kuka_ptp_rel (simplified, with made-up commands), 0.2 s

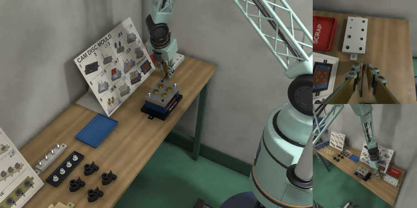R joints 12 49 116 -59 22 137, 695 -258 38, -2 -32 -95, -100 5 0, 14. Torso joints 162. Camera 54 994 1122, 36 -64 -68, -87 -50 1

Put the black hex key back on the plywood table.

PTP_REL {A1 0.04, A2 -0.05, A3 0.47, A4 -0.93, A5 -0.22, A6 0.96}
